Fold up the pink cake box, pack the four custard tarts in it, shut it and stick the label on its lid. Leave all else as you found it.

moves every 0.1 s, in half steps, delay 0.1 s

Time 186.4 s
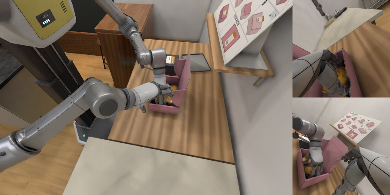C554 R507610327533593519580462546104t509490633i525613635m506613635r488613631e394589266 L514657363507600501494500600067t512491634i525408636m507407635r489408631e469605464

L500442512
L500428522e514486520
L501430540
L504448564500496500500
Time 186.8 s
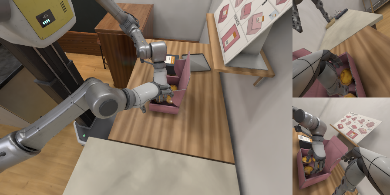C554 R507610327533593519580462546104t509490633i525613635m506613635r488613631e394589266 L514645366507600501493500600066t512490634i525408636m507407635r489408631e471603469

L507466584500494500500
L510480596500492502500
L510486600500492502500
L510490600500492502500
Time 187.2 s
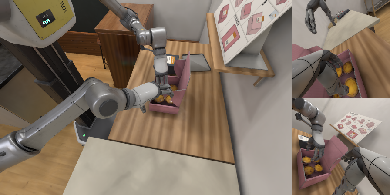C554 R507610327533593519580462546104t509490633i525613635m506613635r488613631e394589266 L516638383507600501489500599066t512490634i525408636m507407635r489408631e469600485

L510490598500492500500
L510490598500492500500
L510490596500492500500
L508488590500492500500e475476562
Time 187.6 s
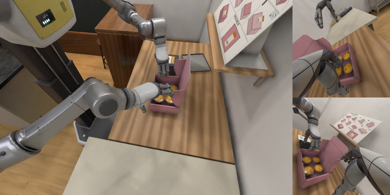C554 R507610327533593519580462546104t509490633i525613635m506613635r488613631e394589266 L518637403507600501483500599066t512490634i525408636m507407635r489408631e463595502

L506490568e482482544
L502496534
L499498508502498502500
hold
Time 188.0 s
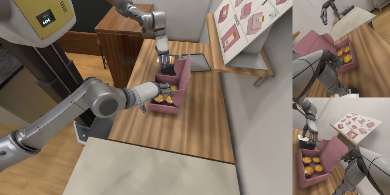C554 R507610327533593519580462546104t509490633i525613635m506613635r488613631e394589266 L520635415507600501480501598066t512490634i525408636m507407635r489408631e460592508

L500498498500500500500
hold
hold
R509490517502506498500t501507501i500497501m500496500r500496500 L500498500494486503500t499503500i500497500m499497500r500497500
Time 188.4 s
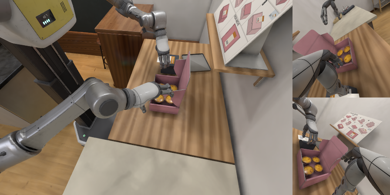C554 R507610327533593519580462546104t509490633i525613635m506613635r488613631e394589266 L520635415507600501480500598066t512490634i525408636m507407635r489408631e460592508

R520480531503512495500t501508501i500493501m500493500r500493500 L504498497487474506500t499506500i500493500m499494500r500493500
R524476540503514493500i500490500r500491500 L505498495483468507500
R524476540501514492500t501505500i500497499m500495500r500495500 L505498495483468507500m500497500
R526478540501516492500i500498499m500495500r500496500 L503498495483468507500
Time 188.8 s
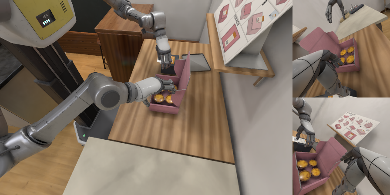C554 R512607333537591518582459539091t510498634i525603636m506606635r489605631e399597275 L521635414503600493463507593078t511496634i525402636m506402635r489401631e454598506

R525478538502516491500i500498500m500498500 L503498495483468507500t500501500
R525478538503514493500t500510501i500492501m500496500r500498500 L503498495483468507500
R523476538503514493500t500502500i500498500m500499500 L505498495483468507500
R526476540501514492500t500498500i500501500m500499500 L505498495485468507500
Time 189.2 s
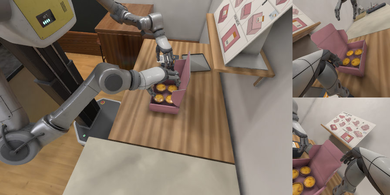C554 R517603340543589515584455531083t511502634i525600635m506602635r489602631e404603284 L522635412500599483445514582079t511497634i525401636m506402635r489401631e448603504

R524478540501514492500 L503498495485468507500
R524478540502516491500 L503498493485466507500
R523478538503516493500 L503500493483466507500
R525482536501514494500 L503500493483468505500
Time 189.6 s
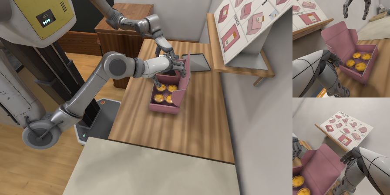C554 R523598349549586511584450520084t510501634i525601635m506601635r489602631e412610301 L523635411500595470424519562079t511497634i525401636m506402635r489401631e438612496

R525484534501512494500 L503500493485468505500
R524490532501512494500 L502500491485468507500
R524492530501512494500 L502500491483468507500
R524496528501512496500 L501504492483468507500
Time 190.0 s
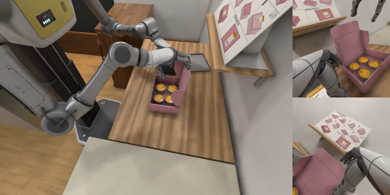C554 R529595355553584507584446512084t510501634i525601635m506601635r489602631e417613313 L525635409503591459411521541079t511497634i525401636m506402635r489401631e429618486

R523500526501510496500e522498531 L500504490483468507500
R523506524499510496500e526490507 L502506489485468507500
R522508520499510496500e528486497 L502506489485468507500e466518439
R524506520500508498500e532484496 L502506487483468507500e473512454
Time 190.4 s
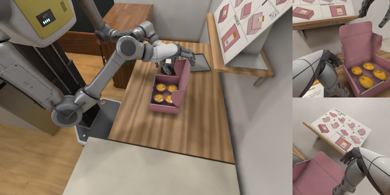C554 R534596360555583504583444506084t510501634i525601635m506601635r489602631e421612317 L525636407508586450404520519079t511497634i525401636m506402635r489401631e422622476

R522508522500508498500e532482496 L500506488483468507500e477508464
R521514525500510498500e528484499 L500508488485470507500e481506465
R517524525502510498500e522486500 L499510486485474507500e484504466
R506538521502506498500e509492496 L499514486e495502485
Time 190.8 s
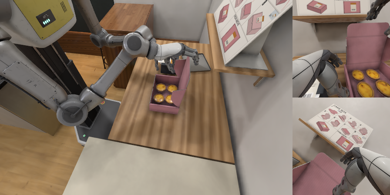C554 R540599366557582499582443500084t510501634i525601635m506601635r489602631e428609317 L527637404516580442401515493079t511497634i525401636m506402635r489401631e415624466

R493546516500504498500e492504499 L497520486496496503500e505498505
R485534509500502500500 L498520490498502500500e511498518
R485512507 L498522498e510496521
R484502503 L498522500e508496521
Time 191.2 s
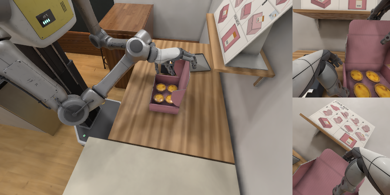C554 R539606368557582498582443497084t510501634i525602635m506601635r489602631e426610317 L527641401517578440401513489079t511497634i525401636m506402635r489401631e416624468

R482500503 L498522500500502500500e510496519
R467502510500502502500 L500524498502504500500e506498513
R451504521501502504500e487508498 Le503500508
R442504527499502508500e492504491 L502522498503506495500
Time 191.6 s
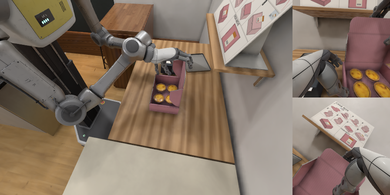C554 R535606369557582498582443497084t510501634i525602635m506601635r489602631e424611317 L526642401515578439401511490078t511495633i525401636m506402635r489401631e418623472

R442506529500504510500e494506499 L502522498503510495500t500502501
R445510531500504512500i501499500e496506511 L501522496503514493500
R447512534501504514500i501498500e505498505 L501522496503516493500
R449516532501504516500e505500507 L499522496503516493500t500503501
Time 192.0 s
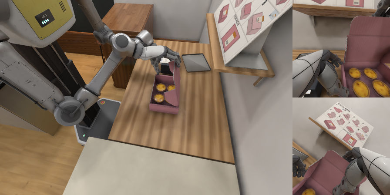C554 R521608376551586496586449494085t510501634i525602635m506601635r489602631e422612317 L527642400509578439401510498078t511495634i525401636m506402635r489401631e424621478

R451520529501504516500e495506519 L499522496501512494500
R449524530501502518500
R448526528501500518500 L498522500
R452532527502498520500i500497501 L497516505502500491500t500497500i500502500m500501500
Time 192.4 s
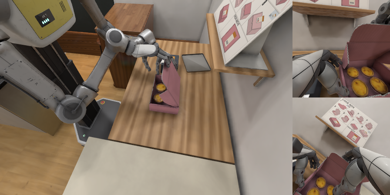C554 R510613382541591496591459491085t510501634i525602635m506602635r489602631e419614322 L527642400505578438401509504078t511495635i525401636m506402635r489401631e427620481

R456536526502498520500 L498508513502496491500t500492500i500505500m500503500
R464540525500500522500 L502492524501490492500t500488500i499507501m500504500
R472540524500500522500e494506523 L504478534501486494500t500503499i500498500m500498500
R481526516501500516500e500502512 L500476524499490494500t499508499m500497500
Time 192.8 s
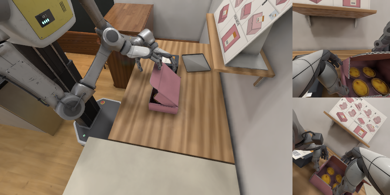C554 R501621387527596497596473491084t510501634i525601636m506602635r489602631e416617327 L527641403509579439401511499065t512487635i524407636m506405635r489401631e423621481

Ri500498500 L498486509
R496500499
Lt500501500
hold
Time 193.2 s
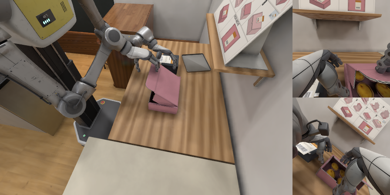C554 R500623389523597498597477491084t510501634i525601636m506602635r489602631e416617328 L528639405512578439401513496079t511497634i525402636m506402635r489401631e422621480

hold
Ri500499500 L498498498
L497498496
hold
hold
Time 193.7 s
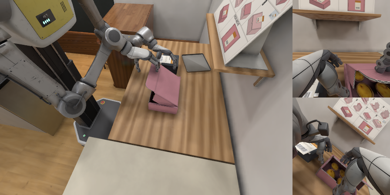C554 R500623389523597498597477491084t510501634i525601635m506602635r489602631e416617328 L527639405512578439401513497079t511497634i525402636m506402635r489401631e422621480

hold
R500512502501502506500 L518502499497512507500t499503500i500496500m500496500r500496500
R505526505502506512500 L537504501493526516500t499507500i500492500m500492500r500493500
R510534508501506516500 L552506505489532520500t498509500i500492500m500490500r500490500
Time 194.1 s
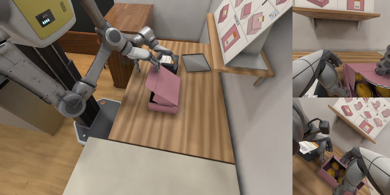C554 R500626389519598498598481489084t510501634i525600635m506602635r489602631e416617329 L530640404503577437400508505087t510501634i525397636m506397635r489397631e431618486

R510534508501506516500i500500499 L552506507488532521500t499510499i500491499m500490500r500490500
R508532509503506514500 L550504505488532521500i500494499
R505532505503506514500i500501500 L548502505489532520500e614426534
R507528505503504514500 L541502501489532520500
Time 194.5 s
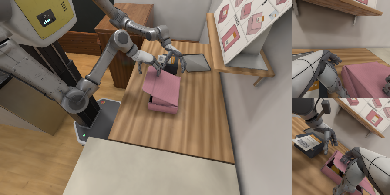C554 R502633391508600499599492485084t510501634i525601635m506602635r489602631e418617334 L540642405477570433404495527104t509510633i525388635m506388635r489387631e454604497

R509524502503504514500 L534504496489530520500
R510520498503502514500 L523508490489530520500
R511516496503500516500m501500501 L511510484489532520500
R515516495503500514500 L502512475491532518500
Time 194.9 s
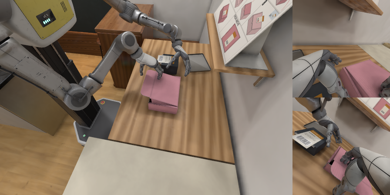C554 R504638392498600500599502484084t510501634i525601635m506601635r489602631e420616337 L544644404453560435414484549104t509510633i525388635m506388635r489387631e471595492

R521516494502500512500 L496514468491528518500
R533514490501500508500 L482518459494518511500
R543512488e536482497 L473520454
R529506493 L476514468
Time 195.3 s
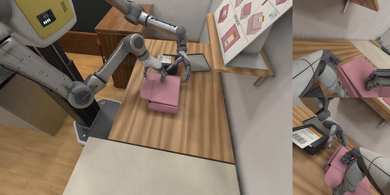C554 R511641390491600501598509484084t510501634i525601635m507600636r489602631e425613338 L541647396439552440423480561104t509510633i525388635m506388635r489387631e477595481

hold
Rm499502500
R498500498 L498498500
R500502498500500498500
